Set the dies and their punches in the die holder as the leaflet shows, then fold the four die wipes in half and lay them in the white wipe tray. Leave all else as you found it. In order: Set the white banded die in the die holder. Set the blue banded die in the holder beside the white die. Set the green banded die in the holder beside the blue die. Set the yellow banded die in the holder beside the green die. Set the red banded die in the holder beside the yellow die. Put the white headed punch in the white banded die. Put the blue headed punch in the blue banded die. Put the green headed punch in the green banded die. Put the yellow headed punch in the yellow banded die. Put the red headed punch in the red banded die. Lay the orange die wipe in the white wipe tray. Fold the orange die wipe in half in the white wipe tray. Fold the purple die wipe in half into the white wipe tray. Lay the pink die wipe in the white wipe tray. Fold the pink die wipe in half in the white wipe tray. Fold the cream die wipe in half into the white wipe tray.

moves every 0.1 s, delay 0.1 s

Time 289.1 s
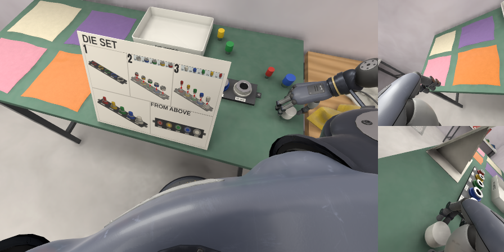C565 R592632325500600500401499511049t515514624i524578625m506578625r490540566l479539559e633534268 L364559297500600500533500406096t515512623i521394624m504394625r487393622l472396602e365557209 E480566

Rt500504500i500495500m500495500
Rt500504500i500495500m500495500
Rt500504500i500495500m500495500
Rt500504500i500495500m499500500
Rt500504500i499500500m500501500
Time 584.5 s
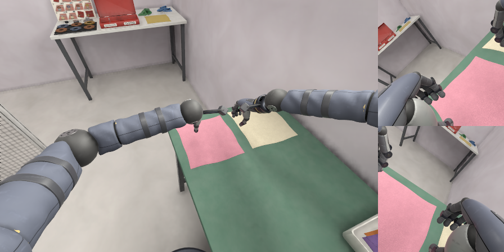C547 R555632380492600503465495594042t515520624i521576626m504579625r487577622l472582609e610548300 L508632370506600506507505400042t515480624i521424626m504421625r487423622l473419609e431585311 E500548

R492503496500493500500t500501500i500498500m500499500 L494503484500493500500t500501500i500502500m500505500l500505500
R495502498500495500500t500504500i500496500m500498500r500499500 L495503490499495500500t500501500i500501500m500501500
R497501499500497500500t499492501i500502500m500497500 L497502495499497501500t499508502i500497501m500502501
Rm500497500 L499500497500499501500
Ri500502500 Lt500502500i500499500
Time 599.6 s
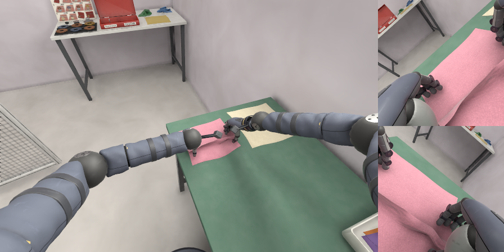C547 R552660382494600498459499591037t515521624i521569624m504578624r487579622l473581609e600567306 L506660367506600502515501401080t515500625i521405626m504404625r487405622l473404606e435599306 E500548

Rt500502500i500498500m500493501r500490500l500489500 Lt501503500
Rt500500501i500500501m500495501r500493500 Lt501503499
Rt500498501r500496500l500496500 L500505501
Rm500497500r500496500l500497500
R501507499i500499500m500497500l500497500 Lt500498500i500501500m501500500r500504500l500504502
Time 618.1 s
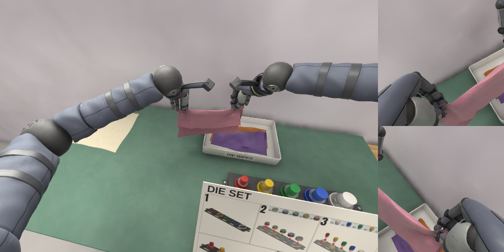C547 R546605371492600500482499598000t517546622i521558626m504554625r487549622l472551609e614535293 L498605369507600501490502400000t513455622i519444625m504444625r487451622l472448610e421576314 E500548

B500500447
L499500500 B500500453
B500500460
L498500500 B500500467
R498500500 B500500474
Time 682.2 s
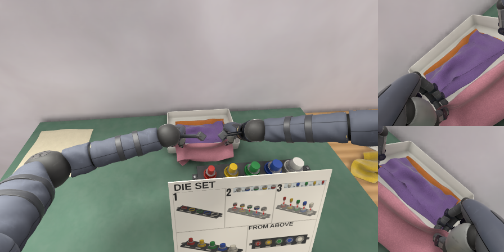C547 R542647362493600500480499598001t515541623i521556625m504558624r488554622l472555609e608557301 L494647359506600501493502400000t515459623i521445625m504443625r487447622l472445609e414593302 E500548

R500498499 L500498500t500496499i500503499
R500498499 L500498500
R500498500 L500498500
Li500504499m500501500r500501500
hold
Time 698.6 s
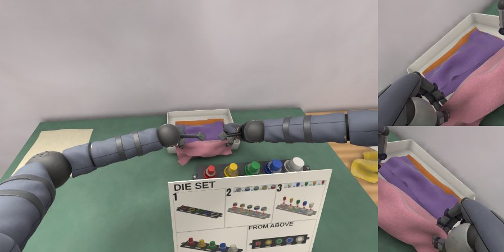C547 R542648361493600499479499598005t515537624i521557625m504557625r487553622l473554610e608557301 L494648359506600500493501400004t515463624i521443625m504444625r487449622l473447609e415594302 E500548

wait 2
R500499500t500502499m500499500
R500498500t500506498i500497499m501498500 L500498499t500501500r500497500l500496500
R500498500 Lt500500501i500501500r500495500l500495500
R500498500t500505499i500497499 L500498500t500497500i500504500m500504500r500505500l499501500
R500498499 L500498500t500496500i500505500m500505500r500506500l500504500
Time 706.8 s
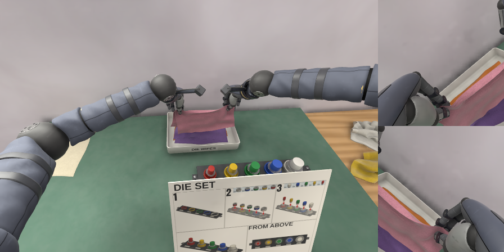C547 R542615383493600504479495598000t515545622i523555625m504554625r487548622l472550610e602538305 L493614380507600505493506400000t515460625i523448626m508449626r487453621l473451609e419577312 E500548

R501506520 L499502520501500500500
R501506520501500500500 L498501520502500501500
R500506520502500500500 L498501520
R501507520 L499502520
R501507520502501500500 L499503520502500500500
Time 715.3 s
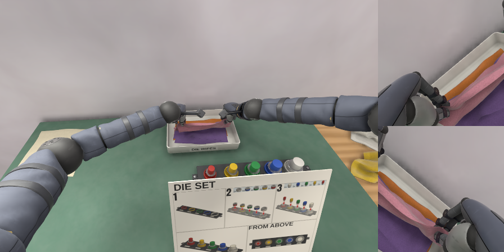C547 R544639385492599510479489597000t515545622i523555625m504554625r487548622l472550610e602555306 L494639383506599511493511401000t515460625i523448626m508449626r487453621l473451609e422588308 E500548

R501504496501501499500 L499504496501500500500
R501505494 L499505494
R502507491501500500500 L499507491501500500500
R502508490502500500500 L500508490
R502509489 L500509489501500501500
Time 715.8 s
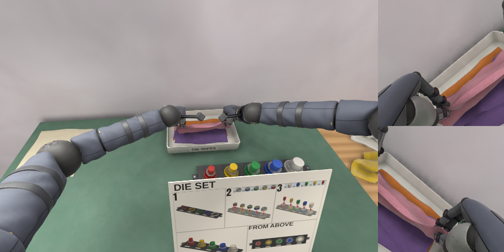C547 R544641382492599511480487597000t515545622i523555625m504554625r487548622l472550610e604558304 L495641380507599512493513401000t515460625i523448626m508449626r487453621l473451609e421591306 E500548

R502509490501500500500 L500509489502500501500
R502510491502500500500 L500511489502500500500
R502510492 L499511490
R501512493502500500500 L499511491502500500500
R501512495 L499512492502500501500
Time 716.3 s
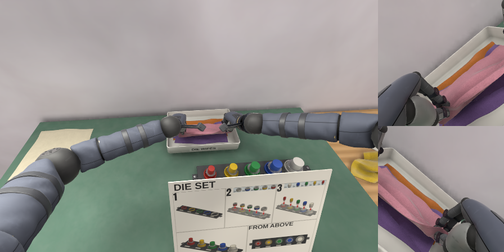C547 R544646377493599514480485597000t515545622i523555625m504554625r487548622l472550610e607564301 L495646375506599515493515401000t515460625i523448626m508449626r487453622l473451609e419595303 E500548

R502512496502500500500 L500511494502500501500
R502509498 L500508495
R502506498501501500500 L499506496
R502504499 L499504498
hold
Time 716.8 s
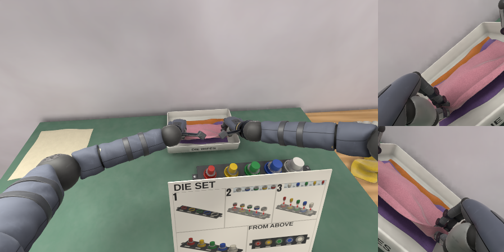C547 R544651376492598517480482596000t515545622i523555625m504554625r487548622l472550610e607568299 L495650372506598517492518402000t515460625i523448626m508449626r487453621l473451609e419597301 E500548

hold
R501501500
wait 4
L499500501
L499500503501500500500
L499500504
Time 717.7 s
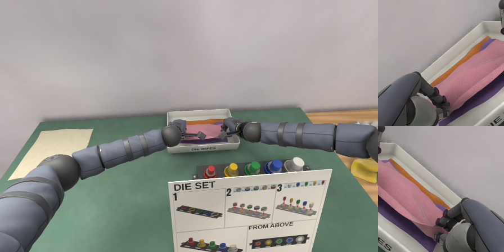C547 R544651376492598517480482596000t515545622i523555625m504554625r487548622l472550610e607568299 L495650373506598518492518402000t515460625i523448626m508449626r487453621l473451609e419597301 E500548

R502500501e500496501 L499501505
L499501507
R502500502500499500500 L499500508
L499500507
R501500501 L499500506e502496504
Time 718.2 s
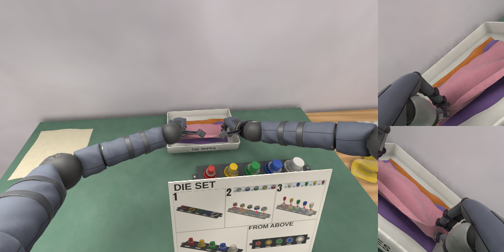C547 R544651376492598517479482596000t515545622i523555625m504554625r487548622l472550610e607567300 L495650376506598518493519402000t515460625i523448626m508449626r487453622l473451609e421597302 E500548

L499500505
L499500503
L499501502
hold
hold
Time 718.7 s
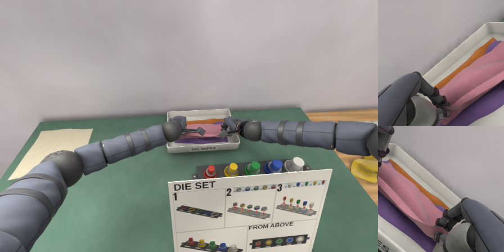C547 R544651376492598517479482596000t515545622i523555625m504554625r487548622l472550610e607567300 L495650378506598518493519402000t515460625i522448626m508449626r487453622l473451609e421595303 E500548

hold
L499500499
L499500498
R502500499 L499500496
L500500494499500500500
R501499498 L500501492
R501499497499500500500 L499501491499500500500
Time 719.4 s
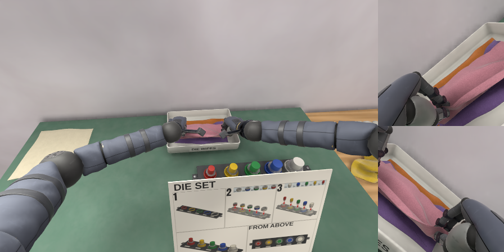C547 R545650376492598517479482596000t515545622i523555625m504554625r487548622l472550610e607567300 L495650376506598517493518402000t515460625i522448626m508449626r487453621l473451609e420596303 E500548

R501499498 L499500492
R501500498499501500500 L499500494499500500500
L499500495
hold
R502500500
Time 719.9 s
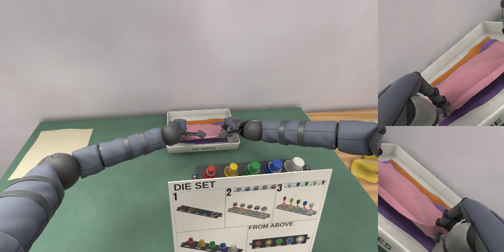C547 R544650375492598515480483597000t515545622i523555625m504554625r487548622l472550610e607566300 L495650373506598516493517402000t515460625i523448626m508449626r487453621l473451609e419596302 E500548

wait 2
R501500499 L500500499
Rt505530483 Li496523489
R501500499t503522489i497484493m501492496r500502500l500502500 L499500498499500501500t504468484i497515493m497509494r500498500l500498500
R501500498499500500500t501505498i497495498m500499499r500508500l500505500 L499500498t501485494i498504498m497503497r500495500l499495500
R501500497t500491502i498504500m500505500l500510500 L500500498499500500500t500504499i499494499m498493499r499486501l499490500
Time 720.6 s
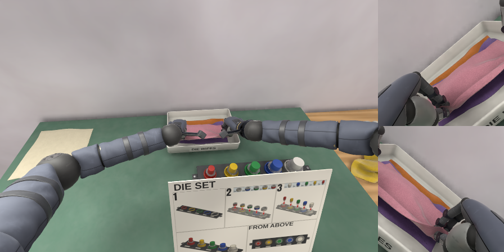C547 R544650375492599515480484597000t515544622i523555626m504554625r487550622l472552609e608566300 L495650372506599515493516402000t514460625i521446627m505448626r487451621l472449609e419596302 E500548

R501499496499500499500t499490502r500508500 L500499497499500500500t501501500i500499499m499498500r500493500l501495500
R501499496498499499500t500485502i499507499m500509500r500508500l500510500 L499499496499500500500t501510499i500490499m499490499r501492500l500490500
R499498496498499500500t500492501i499504500m500504500l500505500 L500498496498500500500t500505500i500496499m499496500r501498500l501495500
R499498496498500500500t500493500i500506500m500506500r500508500l500507500 L501498496498500500500t500509500i500492500m500491500r500492500l500493500
R500497495497500500500t500497500 L501496495498500500500t500504500i500498500m500497500r500495500l500495500
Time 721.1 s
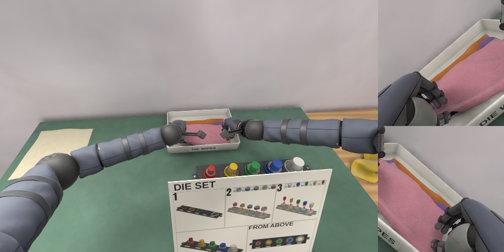C547 R545649373493599512479487597017t515530624i521562625m504562625r487562622l472564610e608564300 L495649370506599513493513401013t515467624i521439625m504439625r487440622l473438609e419596302 E500548

R500494494496500500500t500496500i500505500m500505500r500505500l500506500 L501494493496500500500t500506500i500494500m500494500r500493500l500493500
R500491493495500499500t500497500r500504500 L501491493494500499500t500503500i500497500m500497500
R500490494495500499500t500496500i500504500m500504500r500504500l500504500 L500489494494500499500t500505500i500494500m500495500r500494500l500494500
R500488496496500500500t500496500i500503500m500503500r500504500l500504500e499483503 L500488495496500500500t500504500r500496500e498491505
R500488498497500500500t500495500i500505500m500505500r500504500l500505500e498484503 L500487497497500500500t500506500i500495500m500495500r500495500l500494500
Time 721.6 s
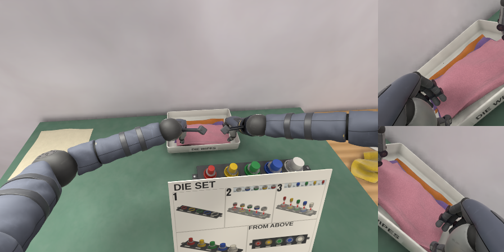C547 R545644369493600504480495598029t515525624i521569625m504569625r487570622l472571610e609557301 L495644366506600504493505400027t515474624i521431625m504432625r487431622l472429609e418593303 E500548

R499487500498500500500r500503500e500486501 L500487499t500504500l500497500
R500486501498500500500t500495500i500505500m500505500r500505500l500505500e501488500 L500487501499500500500t500506500i500495500m500494500r500495500l500494500
R500486501 L500486501499500500500t500504500m500496500l500497500
R500486501t500494500i500506500m500505500r500506500l500505500 L500486501499500500500t500506500i500494500m500494500r500494500l500494500
R500487501499500500500t500496500i500503500r500503500 L500487500t500504500i500497500m500497500r500497500l500497500
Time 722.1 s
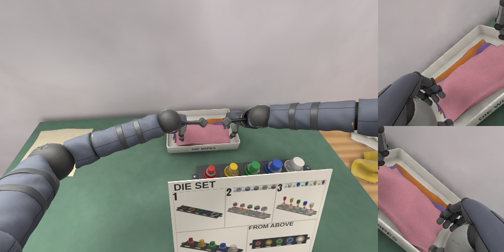C547 R545637369493600501479497598041t515519624i521575625m504575625r487576622l472578610e609551301 L495637366506600502493502400041t515481624i521425625m504425625r487424622l472423609e417590305 E500548

R500489501t500495500i500505500m500505500r500504500l500504500 L500488501499500500500t500505500i500495500m500496500r500495500l500495500
R500491501499500500500r500503500l500503500 L500491501m500497500
R500495501 L500495500l500497500
R500497500m500501500 L500497500
L500498500
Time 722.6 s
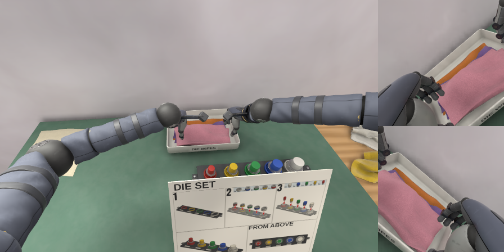C547 R545633370493600500479499598051t515514624i521580625m504580625r487580622l472582610e609548300 L495633367506600501493501400050t514486624i521420625m504420625r487420622l472417609e417588306 E500548

hold
hold
hold
B500500502
B500500506
B499500513
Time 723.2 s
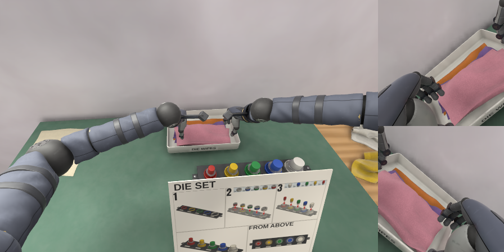C547 R545633370493600500479499598051t515514624i521580625m504580625r487580622l472582610e609548300 L495632367506600501493501400051t515486624i521420625m504420625r487420622l472417609e417588306 E500548

B498500521
R498499500 B498500528
L498500499 B498500534
L498500500 B497500539
B497500545
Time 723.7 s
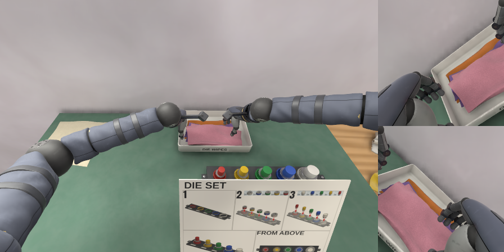C547 R545632370493600500479499598051t515514624i521580625m504580625r487580622l472582610e609548300 L495633367506600501493501400051t515486624i521420625m504420625r487420622l472417609e417588306 E500548

R499500500 B497500551
B496500557
B495500562
B495500566
R499499499500499499500 L499499499 B495500570
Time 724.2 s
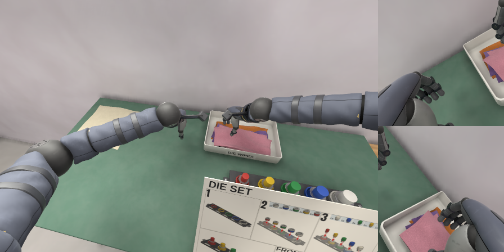C547 R544633370493600500479499598051t515514624i521580625m504580625r487580622l472582610e609548301 L495633367506600501493501400051t515486624i521420625m504420625r487420622l472417609e417588306 E500548

B495500574
R500500500500500500500 B495500577
L499500500 B495500579
B494500581
R499499499 B494499583
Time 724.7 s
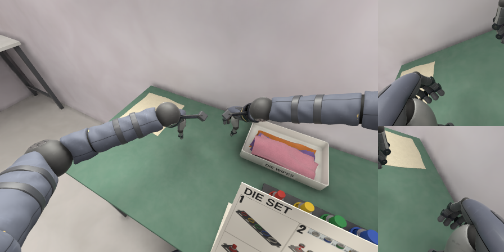C547 R544633370493600499479499598051t515514624i521580625m504580625r487580622l472582610e608548301 L495633367506600501493501400051t515486624i521420625m504420625r487420622l472417609e416588306 E500548

B494499584
B494499583
L500500499 B494499583
B495499582
B495499580
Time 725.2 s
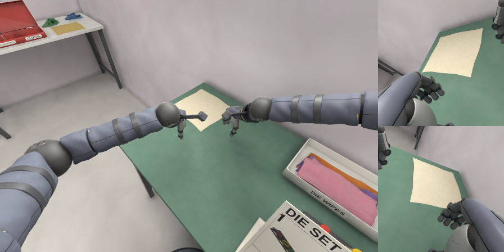C547 R544633370494600499479499598051t515514624i521580625m504580625r487580622l472582610e608548301 L495633367506600501493501400051t515486624i521420625m504420625r487420622l472417609e416588306 E500548

B494499578
B494499576
B495499572
B496499568
R501500500 L501500500 B496499564
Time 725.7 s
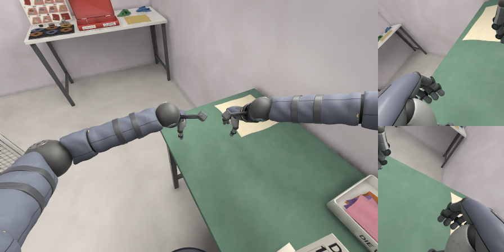C547 R544632370494600500479499598051t515514624i521580625m504580625r487580622l472582610e609548301 L495632367507600501493501400051t515486624i521420625m504420625r487420622l472417609e417588306 E500548

B496499560
B496500555
B497500549
B497500543
R502500500 L501500500 B497500537
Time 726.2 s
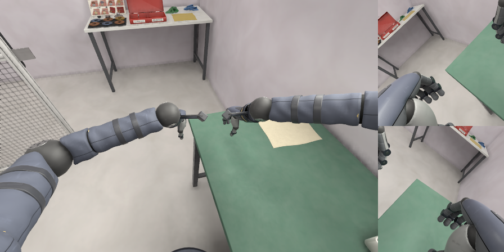C547 R544632370494600500479499598051t515514624i521580625m504580625r487580622l472582610e609548301 L495633367507600501493501400051t515486624i521420625m504420625r487420622l472417609e417588306 E500548

L502500500 B498500531
B499500525
B499500518
R501500500 L501500501 B499500511
B501500505
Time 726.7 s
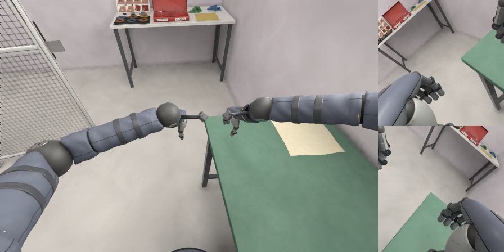C547 R545632370494600500479499598051t515514624i521580625m504580625r487580622l472582610e609548301 L495633367506600501493501400051t515486624i521420625m504420625r487420622l472417609e417588306 E500548

B506500501
B516500499
B527500499
L499502504499500500500 B538500501
L499503504 B547500501
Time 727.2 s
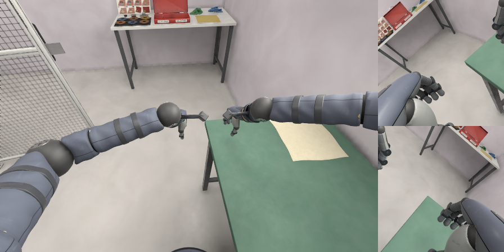C547 R545632370493600500479499598051t515514624i521580625m504580625r487580622l472582610e609548302 L495632367506600501493501400051t515486624i521420625m504420625r487420622l472417609e417588307 E500548

B554500501
B558500500
B561500500
B562500500
B561500500
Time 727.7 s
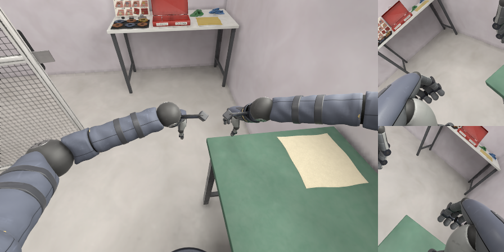C547 R545632370493600500479499598051t515514624i521580625m504580625r487580622l472582610e609548301 L495633367506600500493501400051t515486624i521420625m504420625r487420622l472417609e417588306 E500548

L500500500 B557500499
B551500499
B543500499
B534500500
B523500500
